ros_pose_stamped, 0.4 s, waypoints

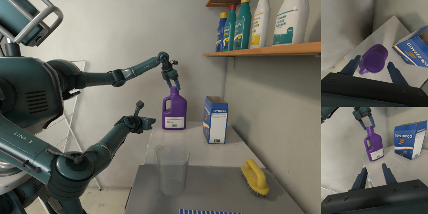R 434 245 181, 32 93 -20, 94 -33 0, 42. L 560 607 283, 34 25 -90, 59 -81 0, 78. Camera 539 -595 474, -6 96 -26, 100 6 0
right_pose: {position: {x: 0.4340, y: 0.2447, z: 0.1807}, orientation: {x: -0.632, y: -0.447, z: -0.516, w: 0.368}}
right_gripper: {position: 0.0424}
left_pose: {position: {x: 0.5597, y: 0.6068, z: 0.2834}, orientation: {x: -0.929, y: -0.300, z: -0.207, w: 0.068}}
left_gripper: {position: 0.0780}

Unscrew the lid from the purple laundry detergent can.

right_pose: {position: {x: 0.4341, y: 0.2445, z: 0.1807}, orientation: {x: -0.632, y: -0.447, z: -0.516, w: 0.368}}
left_pose: {position: {x: 0.5641, y: 0.6108, z: 0.2718}, orientation: {x: -0.928, y: -0.300, z: -0.208, w: 0.069}}
